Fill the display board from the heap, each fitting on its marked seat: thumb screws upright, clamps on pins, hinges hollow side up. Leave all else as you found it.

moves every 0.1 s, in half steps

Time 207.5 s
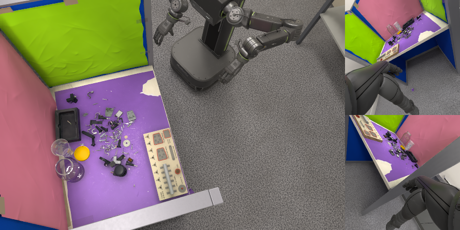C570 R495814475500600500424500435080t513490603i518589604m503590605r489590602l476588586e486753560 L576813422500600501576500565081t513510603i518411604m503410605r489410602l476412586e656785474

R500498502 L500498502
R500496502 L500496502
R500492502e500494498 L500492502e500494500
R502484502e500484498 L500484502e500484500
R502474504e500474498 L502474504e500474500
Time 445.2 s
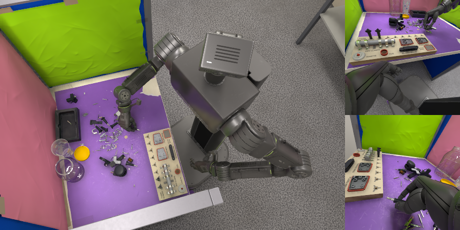C570 R457839356541590485465500407001t513528605i514548606m506537557r492535551l482533546e498786434 L541839321508572569588462530081t513510603i518411604m503410605r489410602l476412586e625765297

R500492500
hold
hold
hold
R506494481497496512500
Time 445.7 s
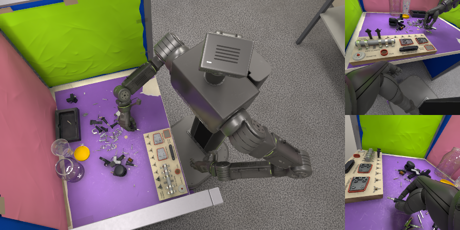C570 R457838356541590485465500406001t513529605i513548606m506537557r492535551l482533546e498786435 L541839321508572569588462530081t513510603i518411604m503410605r489410602l476412586e625765297

R515488457495490526500
R525480428491482543500e529514473
R533474405487476557500
R540468386482470570500
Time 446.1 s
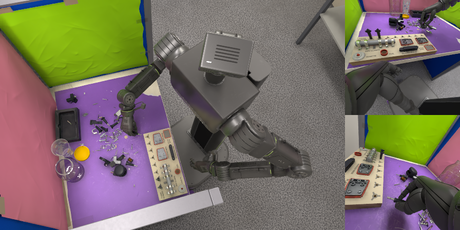C570 R459836348526595484473491404001t513529605i513548606m506537557r492535551l482533546e501788432 L541839321508572568588462530081t513510603i518411604m503410605r489410602l476412586e625765297

R543466376477466580500
R541466378470462585500
R538468384466460587500t502506499
R534472397462456584500t502507498i501494498
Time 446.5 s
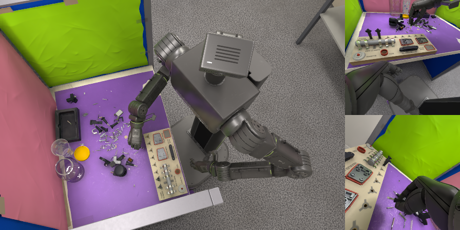C570 R464832328488595472499472404001t513529605i513548606m506537557r492535551l482533546e505790426 L541839321508572569588462530081t513510603i518411604m503410605r489410602l476412586e625765297

R529476409460452582500i501493498l500501499
R523480426457448577500t501508498i501492498m500500499r500500499
R519484444455444571500
R512492467456440563500m500500498r500500499l500500499
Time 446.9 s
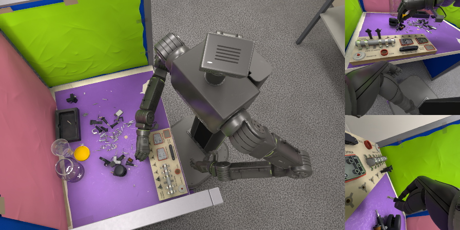C570 R468827314462575446539460417001t514529605i513548606m506537556r492535550l482534545e491790427 L541839321508572569588462530081t513510603i518411604m503410605r489410602l476412586e625765297

R503500492461440556500e228406482
R492510519466436552500e237380457
R483512544470428549500e280370440
R482512564475418543500e324372435
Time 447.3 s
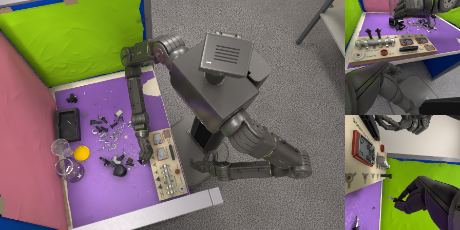C570 R470825311465549420575462445001t514529605i513548606m506537555r492535549l482534545e453776422 L541839321508572569588462530081t513510603i518411604m503410605r489410602l476412586e625765297

R487510579481410540500e366380438
R491510594490404535500
R496510606496402532500
R497512614507402529500
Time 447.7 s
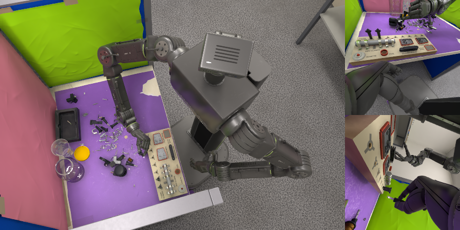C570 R470826323499536407597477490001t514529605i513548606m506537555r492535549l482534545e435759414 L541839321508572569588462530081t513510603i518411604m503410605r489410602l476412586e625765297

R500512621513404528500
R503512615517414524500e463438469
R504514605520424522500e476458479
R505524581516442516500e489482487
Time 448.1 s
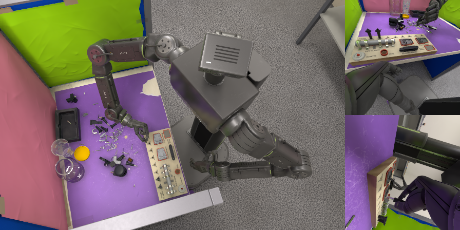C570 R472828341536544417593490535001t514529605i513548606m506537555r492535549l482534545e429749410 L541839321508572569588462530081t513510603i518411604m503410605r489410602l476412586e625765297

R502534553513462512500
R500532530
Rt500507498i501493497r500501499
R501510506502496502500t500506499i501495498
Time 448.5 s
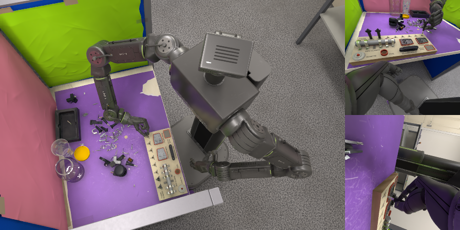C570 R473833348546549426587492549001t514529605i513548606m506537555r492535549l482534545e429750408 L541839321508572569588462530081t513510603i518411604m503410605r489410602l476412586e625765297

Rm500500501r500500501
Rl500500501
Rt500506498m500500502
hold
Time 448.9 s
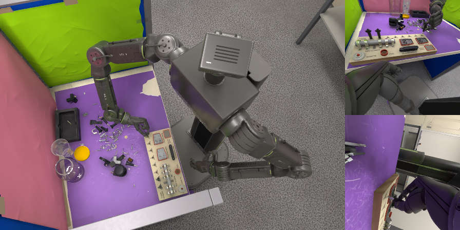C570 R473833348547550427586492550001t514529605i513548606m506537556r492535550l482534545e429750407 L541839321508572569588462530081t513510603i518411604m503410605r489410602l476412586e625765297

R502500500500500504500
R504500500497500510500
R506502501494500513500e504500519
R508502501494500515500
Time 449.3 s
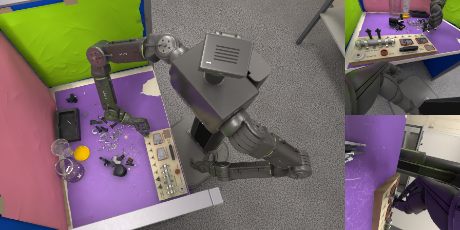C570 R473833348545551427587496550001t514529605i513548606m506537557r492535550l482534546e429749408 L541839321508572569588462530081t513510603i518411604m503410605r489410602l476412586e625765297

R508504501494500513500
R504504502
R504506502
R502506502
